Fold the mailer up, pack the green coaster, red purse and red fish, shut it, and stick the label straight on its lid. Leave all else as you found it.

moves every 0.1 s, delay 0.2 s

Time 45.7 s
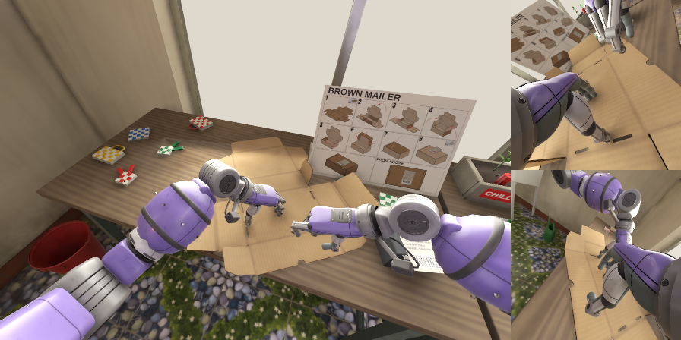C545 R536619306480598507409479535036t515512612i515582613m506543574r490540566e616570241 L508630329500600501406501465084t513506624i521406625m504407624r488405622e435592269 E499545

Lt502493501
Lt503493501m500499500
hold
L499501500
R501505500500497500500 L484502499499503500500m499500500
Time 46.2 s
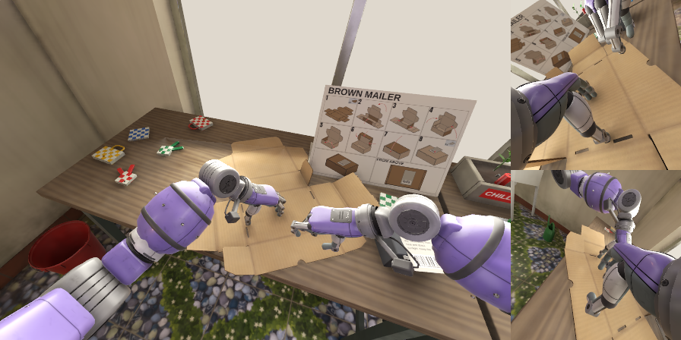C545 R536619306480598507409479535036t515512612i515582613m506543574r490540566e616570241 L508629329500600501406501465080t515501624i521406625m504405625r488405622e436592269 E499545

R501510500500494500500 L463505498499508501500
R500511500500493499500 L455505498499509501500m500502500
R499510500500494499500 L459505499499507501500m500504500
R499507501500495500500 L469505499499506501500t499502500
R500506501500495500500 L473505499499506501500m500504501
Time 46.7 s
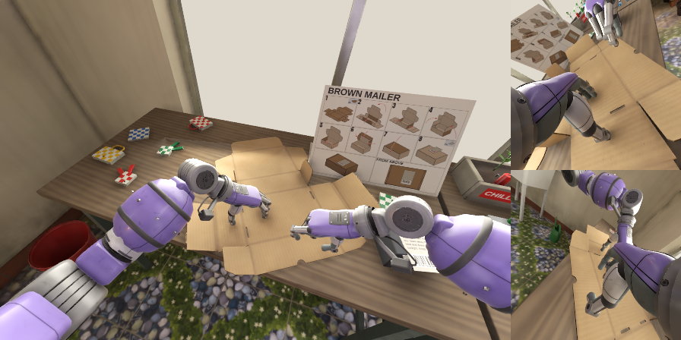C545 R536623306480598506406479527036t515512612i515582613m506543574r490540566e614573243 L494630329501600500403501475078t516498624i521406625m504403625r488405622e425590268 E499545

R500505500500496500500 L478505499499506501500t498503500m500505501
R500504500500496500500 L484505500500505501500t498502500
R500502500500497500500 L489505500500504501500m501508501
hold
Lm501507501
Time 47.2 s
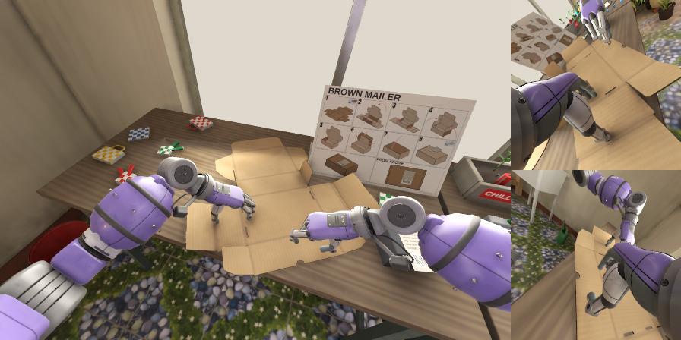C545 R536625306479598504404479519036t515512612i515582613m506543574r490540566e613574244 L484630329501600501401501484081t515501624i521406625m504403625r488405622e420588267 E499545

Lm500507501
hold
Lm500508500
R500500501
hold
R500500501 Lm501506501
R500500501 Lm501505501
Lt498502500
hold
L496504499
